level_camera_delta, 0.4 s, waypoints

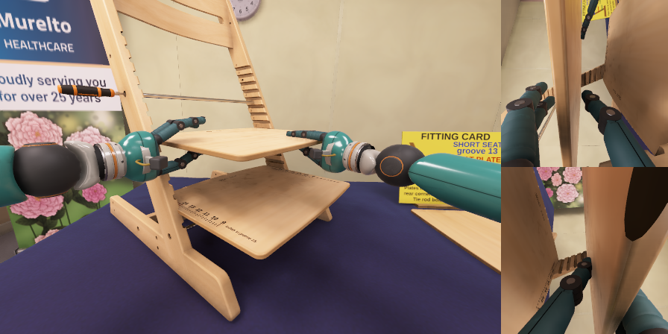R 120 75 532, -57 -4 82, 4 -100 -2, 2, tips 0 5 151, 12 25 158, -12 25 158. L -121 75 444, 64 2 77, -4 100 2, 45, tips 0 4 152, 12 -64 151, -12 -53 151. Base. Head -11 14. Camera 350, 0 25 97, 100 0 0

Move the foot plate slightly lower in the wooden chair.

R500498499501500501498t500555450i500449481m500448481 L499498499500500500491t500499500i500509500m500512497 B500500500
